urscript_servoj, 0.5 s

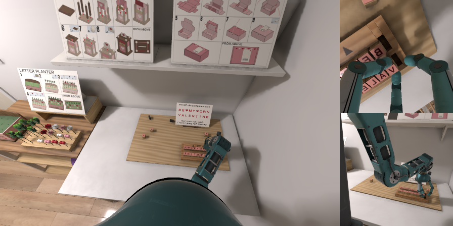R joints 33 14 90 21 -82 116, 444 -231 59, -8 -24 -97, -87 -45 19, 25, tips 0 -18 152, 22 13 152, -17 10 153. Torso joints 734. Base. Camera 107 7 844, 64 6 -76, 9 -100 0
servoj([0.5732, 0.2503, 1.5639, 0.3717, -1.4245, 2.0250])
rq_move(212)
set_thumb([0.000, -0.018, 0.152])
set_index([0.022, 0.013, 0.152])
set_middle([-0.017, 0.010, 0.153])
set_torso([0.734])
set_base([0.000, 0.000, 0.0000])

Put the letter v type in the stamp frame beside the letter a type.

servoj([0.5735, 0.2504, 1.5630, 0.3730, -1.4255, 2.0252])
rq_move(201)
set_thumb([0.000, -0.023, 0.152])
set_middle([-0.021, 0.012, 0.153])
set_base([0.000, 0.000, -0.0001])
